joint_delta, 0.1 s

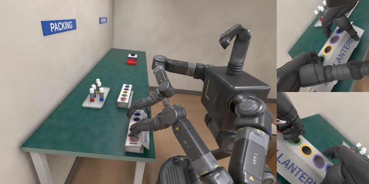R joints 101 15 -100 113 45 -84 98, 480 38 853, 12 2 -99, 99 10 12, 96, tips 15 -12 123, 21 106 124, 4 106 125, -12 107 121, -28 104 102. L joints 51 54 -37 128 58 -81 26, 449 189 857, 1 -1 -100, -87 49 -1, 77, tips 116 9 52, 23 -81 105, 4 -85 111, -13 -79 106, -32 -103 103. Torso joints 199. Base. Camera 514 705 1366, -2 -89 -46, -99 -3 10

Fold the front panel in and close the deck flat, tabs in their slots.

R499500499501498500501500t500500500i500500500m500500500r500500501l500500500 L500498498497499499499499t500500500i500500500m500502501r500500500l500499500 B500500500
